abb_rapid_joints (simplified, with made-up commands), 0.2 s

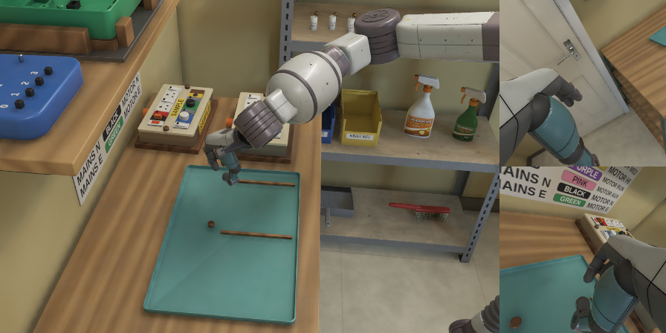R joints 81 36 -86 92 36 -94 106, 772 -201 102, 3 -3 -100, 66 -75 4, 15, tips 24 33 133, 26 83 135, 8 54 93. L joints -3 54 41 123 64 -91 6, 460 575 292, 0 1 -100, -100 0 0, 119, tips 21 14 152, 30 -130 154, 6 -130 154. Torso joints 555. Base. Camera 580 802 953, 9 -77 -63, -99 -12 1
T_ROB_R: MoveAbsJ [80.6,36.2,-86.1,91.9,36.0,-93.5,106.4], v10, fine, tool0;
T_ROB_R: g_MoveTo 15.3;
T_ROB_R: Set_thumb [23.8,33.2,133.0];
T_ROB_R: Set_index [25.7,83.3,135.3];
T_ROB_R: Set_middle [8.3,54.4,92.7];
T_ROB_L: MoveAbsJ [-2.7,54.1,41.3,122.7,63.5,-90.8,6.3], v10, fine, tool0;
T_ROB_L: g_MoveTo 119.0;
T_ROB_L: Set_thumb [21.4,13.5,151.9];
T_ROB_L: Set_index [29.9,-129.6,153.6];
T_ROB_L: Set_middle [5.8,-130.1,154.5];
Set_torso [554.5];
Set_base [0.0,0.0,0.0];

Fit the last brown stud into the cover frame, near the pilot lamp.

T_ROB_R: MoveAbsJ [79.9,27.9,-85.8,85.6,36.1,-99.1,112.5], v300, fine, tool0;
T_ROB_R: g_MoveTo 15.4;
T_ROB_R: Set_thumb [23.9,33.4,132.8];
T_ROB_R: Set_index [24.9,83.2,135.2];
T_ROB_R: Set_middle [8.8,54.0,92.4];
T_ROB_L: MoveAbsJ [-2.7,54.0,41.4,122.7,63.6,-90.8,6.2], v10, fine, tool0;
